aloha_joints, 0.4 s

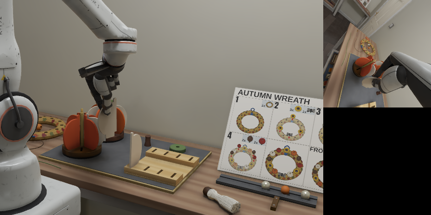R joints 11 -7 135 -101 -50 66, 517 66 1013, 31 0 -95, 43 89 14, 0, tips 21 55 176, 23 76 178, 9 64 89, -15 60 80, -31 59 73. Torso joints 527. Base. Camera -471 -625 1365, 86 43 -27, 46 -89 5
[0.188, -0.117, 2.359, -1.759, -0.878, 1.152, 0.00, 0.021, 0.055, 0.176, 0.023, 0.076, 0.178, 0.009, 0.064, 0.089, -0.015, 0.060, 0.080, -0.031, 0.059, 0.073, 0.527, 0.000, 0.000, 0.000]

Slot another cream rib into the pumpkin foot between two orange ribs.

[0.162, 0.009, 2.234, -1.828, -1.116, 1.146, 0.00, 0.024, 0.069, 0.172, 0.026, 0.061, 0.172, 0.009, 0.064, 0.089, -0.015, 0.061, 0.079, -0.030, 0.059, 0.073, 0.527, 0.000, 0.000, 0.000]
